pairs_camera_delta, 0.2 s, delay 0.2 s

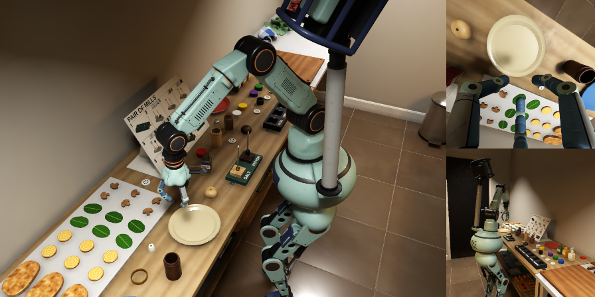R -149 165 1276, 1 78 62, -49 55 -68, 45, tips 0 -30 146, 26 15 147, -26 15 146. Base. Camera 1088, -1 -78 -63

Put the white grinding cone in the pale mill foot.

position x=-45 y=+46 z=-11 rotation rx=-0.1 ry=-8.5 rz=-6.9 grip=+1 thumb thumb_x=+0 thumb_y=+0 thumb_z=+0 index index_x=+0 index_y=+0 index_z=-1 middle middle_x=+1 middle_y=+0 middle_z=+0 | base forward=+0 left=+0 turn_left=+0.0
